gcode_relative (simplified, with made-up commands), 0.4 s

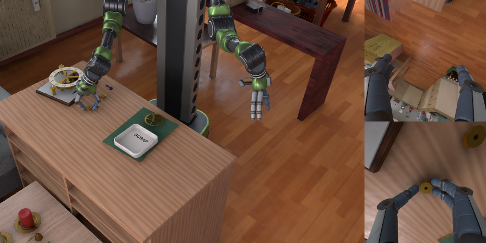R 624 -96 817, 0 0 -100, -69 72 0, 24, tips 0 -21 144, 12 20 146, -12 21 147. L 532 686 1057, 33 34 -88, -94 6 -33, 126, tips 0 75 145, 12 -74 147, -12 -74 147. Base. Camera 1766 919 2073, -68 -31 -67, -46 89 4

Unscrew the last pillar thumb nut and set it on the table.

T1 G91 G1 X-3.3 Y-3.0 Z27.0 A0.0 B0.1 C-1.6 S26.6
T1 M100 (index) 0.0 1.6 0.1
T1 M100 (middle) 0.0 0.9 -0.3
